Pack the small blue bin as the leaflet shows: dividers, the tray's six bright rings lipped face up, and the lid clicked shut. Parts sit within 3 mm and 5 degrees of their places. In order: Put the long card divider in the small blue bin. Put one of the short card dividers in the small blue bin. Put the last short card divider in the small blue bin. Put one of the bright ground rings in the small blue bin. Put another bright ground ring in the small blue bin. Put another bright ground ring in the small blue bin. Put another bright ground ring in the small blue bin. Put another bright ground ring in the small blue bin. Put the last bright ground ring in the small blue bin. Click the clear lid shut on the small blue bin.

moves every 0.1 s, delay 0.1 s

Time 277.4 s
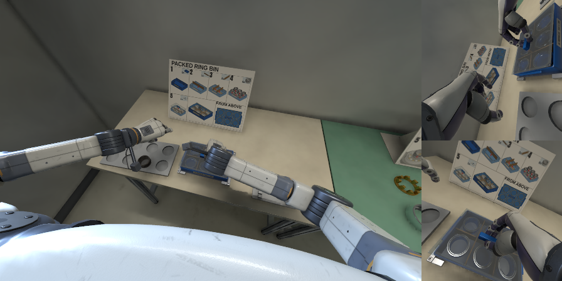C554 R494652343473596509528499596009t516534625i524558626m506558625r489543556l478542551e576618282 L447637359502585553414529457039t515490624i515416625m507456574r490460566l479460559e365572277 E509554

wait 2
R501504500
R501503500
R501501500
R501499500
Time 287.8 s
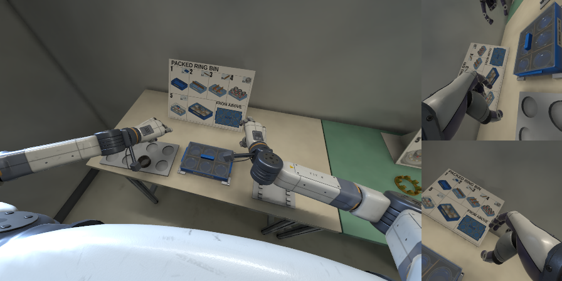C554 R529626353489582556512445583059t515510624i524584626m507584626r490540566l478539559e609603273 L447637359502585553414529457039t515490624i515416625m507456574r490460566l479460559e365572277 E509554

hold
hold
hold
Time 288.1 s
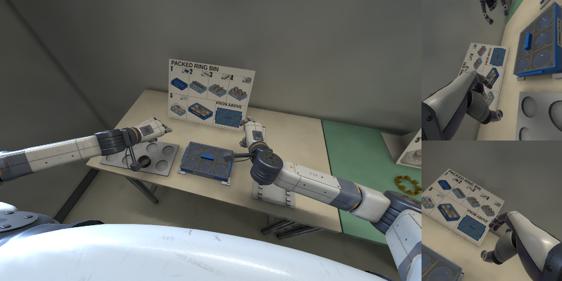C554 R529626353489582556512445583059t515510624i524584626m507584626r490540566l478539559e609603273 L447637359502585553414529457039t515490624i515416625m507456574r490460566l479460559e365572277 E509554

done
